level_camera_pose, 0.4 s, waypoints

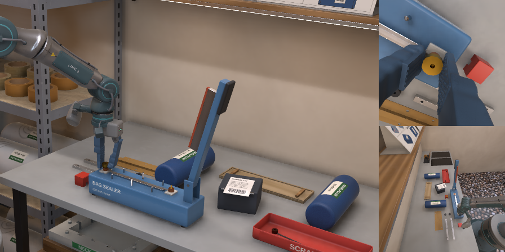R -240 758 1698, -1 100 -1, -95 -1 31, 22. Base. Camera 854, 1 34 94, 100 -4 0
R440690674499600499405499531022 B500500500

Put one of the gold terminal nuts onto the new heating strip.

R442690676499600500471500596000
